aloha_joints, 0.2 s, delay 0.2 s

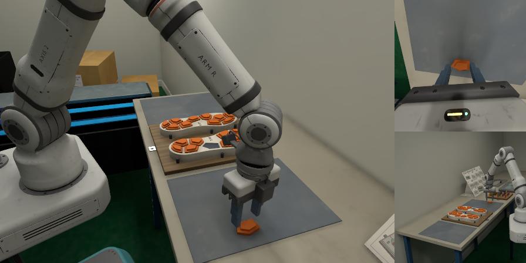R joints 55 30 107 0 43 40, 354 -419 29, 0 0 -100, 100 -8 0, 46. Torso joints 464. Base. Camera 27 -656 456, 54 68 -50, 79 -61 2
[0.959, 0.522, 1.873, 0.002, 0.747, 0.692, 0.42, 0.464, 0.000, 0.000, 0.000]

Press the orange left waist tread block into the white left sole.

[0.970, 0.538, 1.858, 0.007, 0.739, 0.699, 0.42, 0.464, 0.000, 0.000, -0.001]
